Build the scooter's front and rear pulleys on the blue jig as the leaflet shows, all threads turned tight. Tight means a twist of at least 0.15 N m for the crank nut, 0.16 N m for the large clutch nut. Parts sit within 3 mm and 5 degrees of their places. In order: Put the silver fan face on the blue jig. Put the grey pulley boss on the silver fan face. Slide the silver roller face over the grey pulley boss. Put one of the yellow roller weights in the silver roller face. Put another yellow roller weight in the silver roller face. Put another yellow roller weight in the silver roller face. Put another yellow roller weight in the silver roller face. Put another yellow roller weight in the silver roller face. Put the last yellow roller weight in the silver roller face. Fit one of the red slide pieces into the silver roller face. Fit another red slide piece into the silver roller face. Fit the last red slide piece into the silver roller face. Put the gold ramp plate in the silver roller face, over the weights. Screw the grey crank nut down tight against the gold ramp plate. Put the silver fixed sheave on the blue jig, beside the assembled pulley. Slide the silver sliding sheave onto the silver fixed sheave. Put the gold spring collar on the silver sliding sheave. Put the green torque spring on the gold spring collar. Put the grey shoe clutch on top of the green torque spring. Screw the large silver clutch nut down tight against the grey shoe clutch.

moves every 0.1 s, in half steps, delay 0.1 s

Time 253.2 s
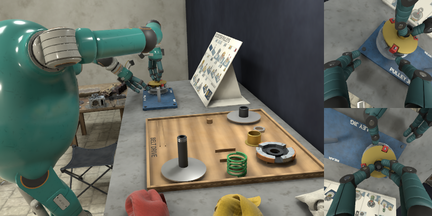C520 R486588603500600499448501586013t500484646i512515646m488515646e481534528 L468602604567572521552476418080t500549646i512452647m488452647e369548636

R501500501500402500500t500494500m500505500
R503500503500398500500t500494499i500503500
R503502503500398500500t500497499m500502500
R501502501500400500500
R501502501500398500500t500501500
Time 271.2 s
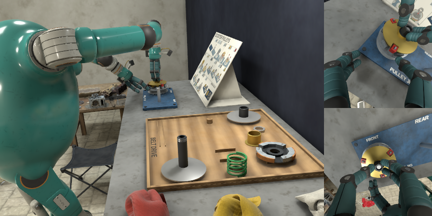C520 R486588604500600499480499402013t500485646i512514647m488516647e480532529 L468601604567572521552476418079t500549646i512452647m488452647e369548636

Rt500521489i500482492m500481492 Lt500497500
R500500500t500522488i500480491m500480491
R497500500
R496500499500502500500t500523488m500479491
R494500500500506500500t500526486i500478490m500477490
R494500500501508501500t500529483i500476488m500476488
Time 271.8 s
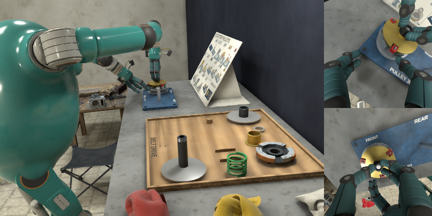C520 R486588603501600499479499402010t500486645i512513647m488514646e480532529 L468602604567572521552476418080t500549645i512452647m488452647e369548636

R494500500501510501500t500530482m500475487
R494502500501512501500i500476487
R493502502501512501500
R493500502501512501500
R493500502501512501500
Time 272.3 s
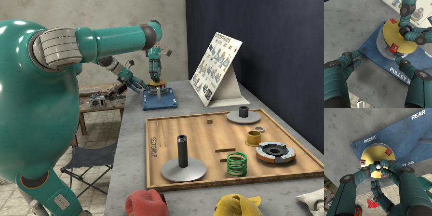C520 R486588603501600499470499405010t500486645i512512647m488514647e480532529 L468601604567572521552476418079t500549645i512452647m488452647e369548636

R493500502501512501500
R493500502501512501500
R493500502501512501500
R494500503501512501500
R494500503501512501500
